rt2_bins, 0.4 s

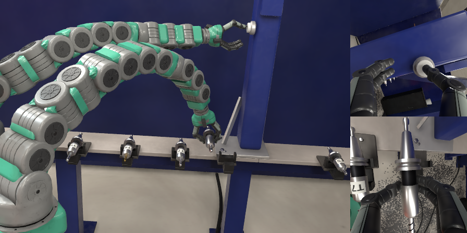R 853 -61 137, 37 0 -93, 75 -58 31, 26, tips 0 -21 145, 12 21 146, -12 22 146. L 1047 17 534, 94 -34 2, -13 -31 94, 59, tips 0 38 145, 12 -38 147, -12 -38 146. Camera -197 -1171 899, 56 72 -40, 80 -60 5

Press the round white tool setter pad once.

0 151 113 123 129 127 128 232 128 128 128 128 128 128 128 128 128 108 142 129 128 128 128 131 128 128 128 128 128 128 128 128 128
